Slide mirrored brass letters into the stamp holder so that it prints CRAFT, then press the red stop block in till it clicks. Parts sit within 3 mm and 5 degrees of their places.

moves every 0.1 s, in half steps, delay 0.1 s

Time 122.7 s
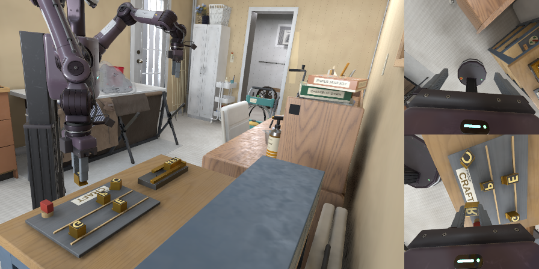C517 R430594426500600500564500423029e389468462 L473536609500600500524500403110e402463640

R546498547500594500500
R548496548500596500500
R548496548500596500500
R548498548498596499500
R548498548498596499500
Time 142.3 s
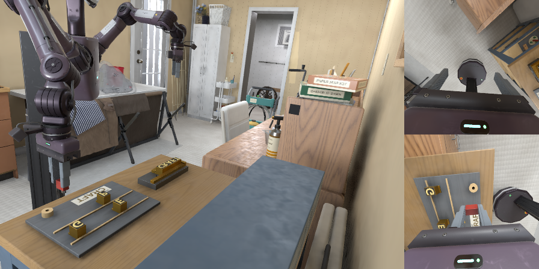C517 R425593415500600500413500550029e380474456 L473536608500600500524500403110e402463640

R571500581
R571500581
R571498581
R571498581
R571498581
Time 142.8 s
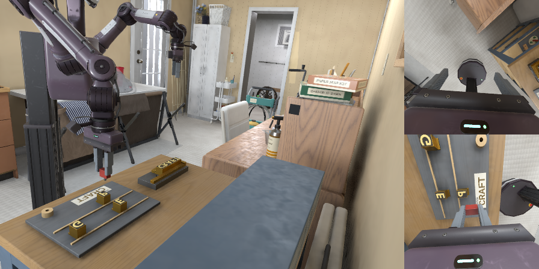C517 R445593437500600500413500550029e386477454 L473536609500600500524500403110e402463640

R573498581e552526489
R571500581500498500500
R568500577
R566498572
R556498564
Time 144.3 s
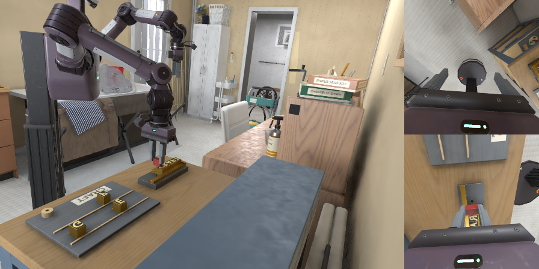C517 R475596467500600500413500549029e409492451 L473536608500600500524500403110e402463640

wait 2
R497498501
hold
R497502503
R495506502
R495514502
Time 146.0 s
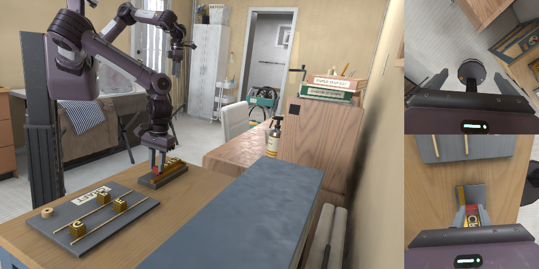C517 R474604468500600500413500549029e412496451 L473536609500600500524500403110e402463640

hold
hold
hold
R497502503
R497508503
R497514501
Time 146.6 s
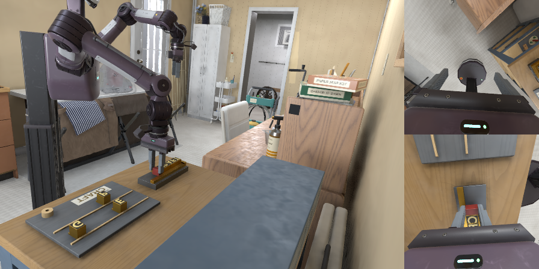C517 R474605468500600499413500549029e413496451 L473536608500600500524500403110e402463640

R497514503
R497518503
R497522501
R497522503
hold
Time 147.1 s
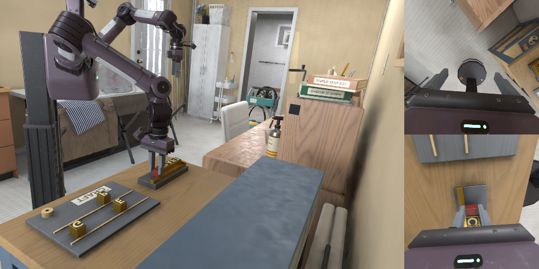C517 R474606468500600500413500549029e414497451 L472536609500600500524500403110e402463640

R497514503
R497508503
R497502503
R497496503
hold
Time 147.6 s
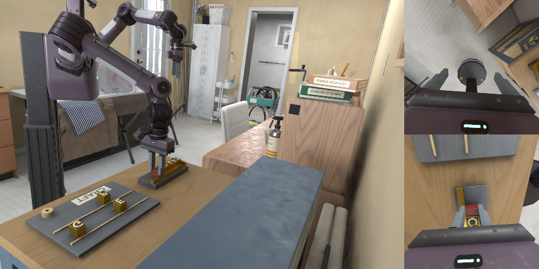C517 R474606468500600500413500549029e413497451 L473536608499600500524500403110e402463640

hold
hold
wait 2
R497496503500500500515
hold
hold
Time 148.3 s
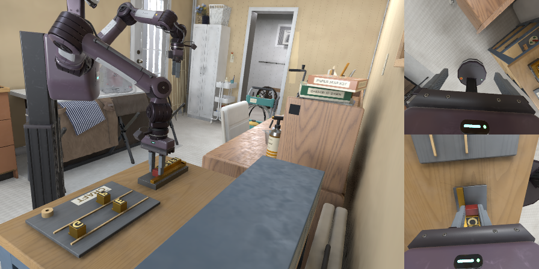C517 R474606468500600500413500549029e413497451 L473536608500600500524500403110e402463640

hold
hold
hold
R498490499
R497476501
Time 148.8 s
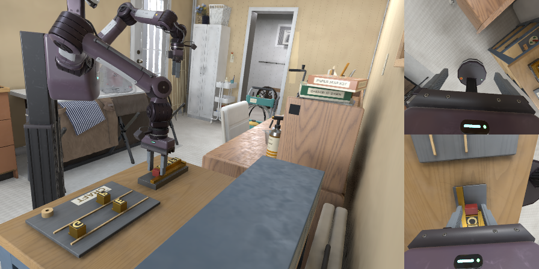C517 R475606468500600500413500549044e413497451 L473536609500600500524500403110e402463640

R496450500
R496416500
R491396501
R483396500
R470412494e461456510
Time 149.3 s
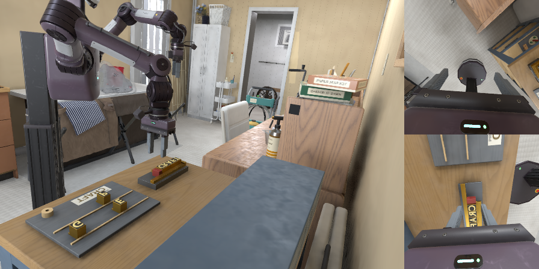C517 R473584468500600500413500549044e405487452 L473536609500600500524500403110e402463640

R457434489e454462507
R451456488
R458476492
R470490494
R484496498
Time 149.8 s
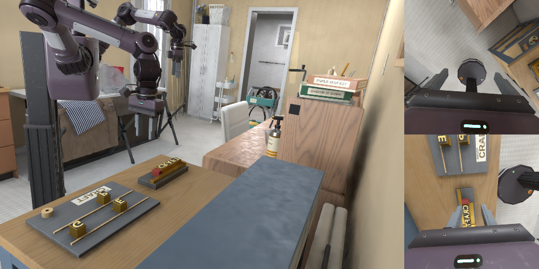C517 R463573465500600500413500549044e392480453 L473536608500600500524500403110e402463640

R491498501
R496500500
hold
hold
hold
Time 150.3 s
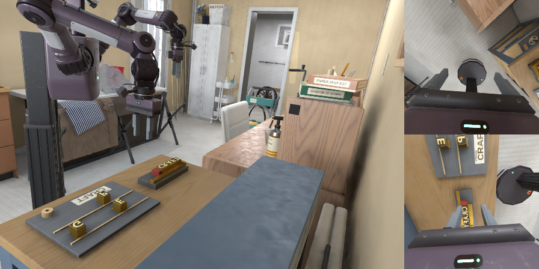C517 R462573465500600500413500549044e392480453 L473536608500600500524500403110e402463640

hold
hold
hold
hold
hold
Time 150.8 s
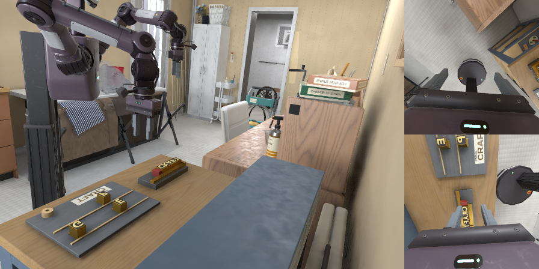C517 R462574465500600500413500549044e392480453 L473536609500600500524500403110e402463640

done
